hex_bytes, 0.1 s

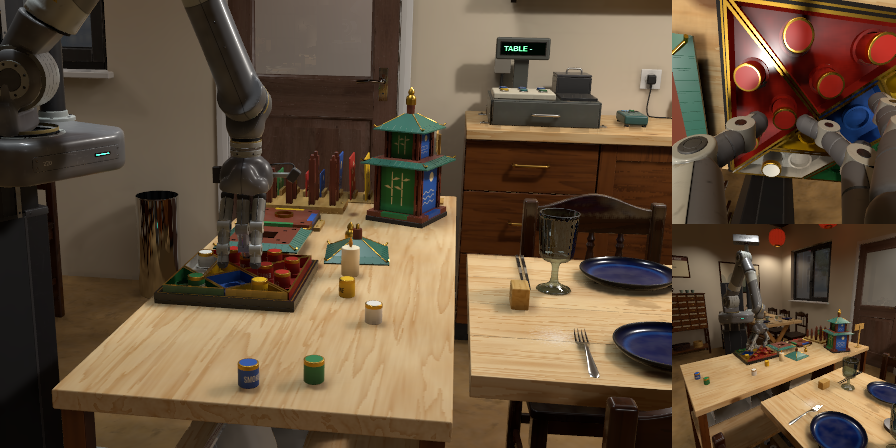R -163 444 1539, 1 100 1, -8 1 -100, 30, tips 0 -30 175, 30 96 176, 0 24 178, -30 95 176. Base. Camera 515, 0 25 97, 100 -2 0

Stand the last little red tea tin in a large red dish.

8CC8497907FF803886B2B8007F280080087B7B980083180080086C7C7800800800
